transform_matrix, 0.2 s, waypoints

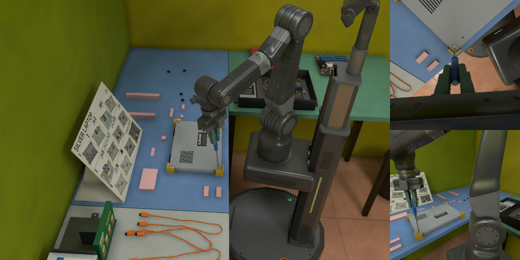R 282 229 175, -14 0 -99, -46 -89 7, 13. Base. Camera 95 1314 1151, 18 -74 -65, -97 -24 0
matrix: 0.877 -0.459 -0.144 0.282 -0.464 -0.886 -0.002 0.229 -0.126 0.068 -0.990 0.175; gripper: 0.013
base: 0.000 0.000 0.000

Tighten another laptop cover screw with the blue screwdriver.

matrix: 0.989 -0.041 -0.141 0.281 -0.042 -0.999 -0.002 0.227 -0.140 0.007 -0.990 0.175; gripper: 0.004
base: -0.001 0.001 -0.001
